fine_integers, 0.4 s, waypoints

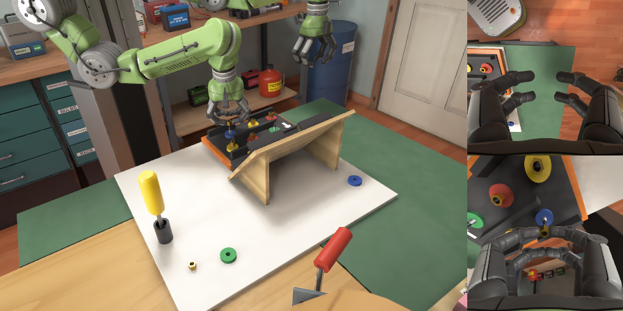R 351 -30 72, -11 18 -98, -87 -49 0, 9, tips 18 -13 131, 18 12 131, -18 6 130, -18 -6 130. L 507 242 156, 0 0 -100, 51 86 0, 30, tips 18 23 131, 18 -23 131, -18 -22 130, -18 23 131. Base. Camera 778 -715 529, -43 69 -59, 88 48 -7
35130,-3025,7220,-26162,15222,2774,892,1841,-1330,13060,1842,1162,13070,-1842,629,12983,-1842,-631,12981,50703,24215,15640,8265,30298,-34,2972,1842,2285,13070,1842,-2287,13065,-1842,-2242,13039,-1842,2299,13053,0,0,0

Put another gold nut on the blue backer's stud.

35100,-3078,6194,-26158,15216,2770,0,1841,-986,12885,1842,669,12835,-1842,337,12811,-1842,-338,12809,50708,24238,15630,8266,30301,-30,2981,1842,2298,13076,1842,-2283,13129,-1842,-2344,13111,-1842,2296,13119,4,-6,2
